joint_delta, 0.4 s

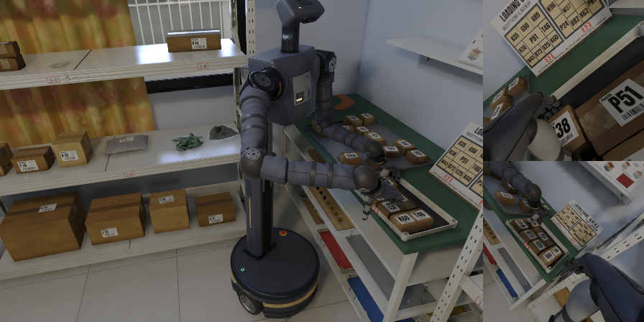R joints 55 49 -60 85 104 -62 -56, 559 -195 246, 3 13 -99, 23 96 14, 96, tips 15 -12 123, 21 106 124, 4 106 125, -13 107 122, -28 104 102. L joints -1 12 -18 100 -23 -87 76, 447 260 43, -1 -2 -100, -54 -84 2, 79, tips 15 0 124, 21 -94 126, 4 -93 125, -13 -94 122, -27 -92 108. Torso joints 873. Base. Camera 807 -1077 940, -60 61 -52, 73 68 -4

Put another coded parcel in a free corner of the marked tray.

Rt500500500i500500500r500500500l500500500 L525512557511633451438501t500500500i500500500m500499500r500500500l500497498
